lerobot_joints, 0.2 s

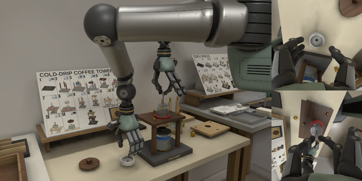R joints 118 6 -104 111 -70 21 19, 405 39 288, 0 -1 -100, -100 4 0, 8, tips 0 -14 144, 23 89 140, 0 12 146, -23 90 139. L joints 94 37 -123 106 -60 -4 -35, 475 207 72, 0 -1 -100, 98 -21 0, 70, tips 0 45 145, 23 -43 146, 0 -43 147, -23 -43 146. Torso joints 806. Base. Camera -13 815 466, 58 -79 -20, -81 -59 -1
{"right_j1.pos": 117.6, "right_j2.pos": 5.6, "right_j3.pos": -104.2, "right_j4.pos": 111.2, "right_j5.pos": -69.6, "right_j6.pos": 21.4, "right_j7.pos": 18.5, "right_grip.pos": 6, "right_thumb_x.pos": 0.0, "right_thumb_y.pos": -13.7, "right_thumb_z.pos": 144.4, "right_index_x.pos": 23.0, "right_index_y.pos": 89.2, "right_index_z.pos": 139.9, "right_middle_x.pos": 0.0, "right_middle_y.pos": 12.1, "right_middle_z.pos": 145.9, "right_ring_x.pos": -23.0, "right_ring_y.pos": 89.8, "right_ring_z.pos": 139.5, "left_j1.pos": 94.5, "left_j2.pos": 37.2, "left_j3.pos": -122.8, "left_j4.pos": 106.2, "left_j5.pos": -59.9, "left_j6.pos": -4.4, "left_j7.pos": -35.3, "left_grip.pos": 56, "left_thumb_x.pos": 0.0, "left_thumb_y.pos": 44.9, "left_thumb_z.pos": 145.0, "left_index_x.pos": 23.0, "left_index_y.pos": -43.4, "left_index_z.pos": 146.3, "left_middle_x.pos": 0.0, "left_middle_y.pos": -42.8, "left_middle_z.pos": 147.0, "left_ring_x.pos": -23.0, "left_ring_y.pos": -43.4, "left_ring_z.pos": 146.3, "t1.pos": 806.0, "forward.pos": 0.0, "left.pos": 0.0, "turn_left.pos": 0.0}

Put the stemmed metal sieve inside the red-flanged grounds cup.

{"right_j1.pos": 117.4, "right_j2.pos": 5.2, "right_j3.pos": -104.2, "right_j4.pos": 111.0, "right_j5.pos": -69.5, "right_j6.pos": 21.2, "right_j7.pos": 18.7, "right_grip.pos": 0, "right_thumb_x.pos": 0.0, "right_thumb_y.pos": -6.1, "right_thumb_z.pos": 141.6, "right_index_x.pos": 23.0, "right_index_y.pos": 89.5, "right_index_z.pos": 140.0, "right_middle_x.pos": 0.0, "right_middle_y.pos": 1.2, "right_middle_z.pos": 141.6, "right_ring_x.pos": -23.0, "right_ring_y.pos": 89.8, "right_ring_z.pos": 139.6, "left_j1.pos": 94.5, "left_j2.pos": 37.3, "left_j3.pos": -122.8, "left_j4.pos": 106.2, "left_j5.pos": -59.9, "left_j6.pos": -4.5, "left_j7.pos": -35.3, "left_grip.pos": 56, "left_thumb_x.pos": 0.0, "left_thumb_y.pos": 45.6, "left_thumb_z.pos": 145.0, "left_index_x.pos": 23.0, "left_index_y.pos": -43.8, "left_index_z.pos": 146.3, "left_middle_x.pos": 0.0, "left_middle_y.pos": -43.2, "left_middle_z.pos": 147.0, "left_ring_x.pos": -23.0, "left_ring_y.pos": -43.9, "left_ring_z.pos": 146.3, "t1.pos": 806.0, "forward.pos": 0.0, "left.pos": 0.2, "turn_left.pos": 0.0}
